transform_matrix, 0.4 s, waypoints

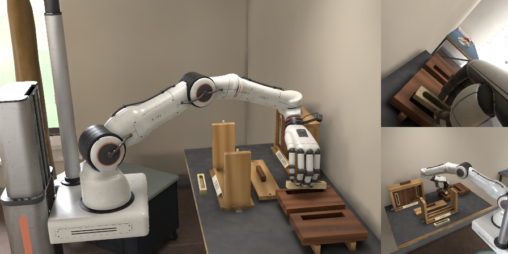R 743 110 100, -7 -19 -98, 6 -98 19, 21, tips 21 46 176, 30 88 178, 5 88 178, -18 86 173, -39 87 155. Base. Camera 198 -1357 880, 9 93 -35, 99 -11 -3
matrix: 0.996 0.063 -0.067 0.743 0.049 -0.980 -0.193 0.110 -0.078 0.189 -0.979 0.100; gripper: 0.021; thumb: 0.021 0.046 0.176; index: 0.030 0.088 0.178; middle: 0.005 0.088 0.178; ring: -0.018 0.086 0.173; little: -0.039 0.087 0.155
base: 0.000 0.000 0.000

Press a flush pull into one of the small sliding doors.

matrix: 0.996 0.058 -0.064 0.746 0.045 -0.981 -0.187 0.114 -0.074 0.183 -0.980 0.091; gripper: 0.006; thumb: 0.019 0.077 0.164; index: 0.029 0.068 0.171; middle: 0.006 0.080 0.175; ring: -0.017 0.080 0.171; little: -0.040 0.088 0.155
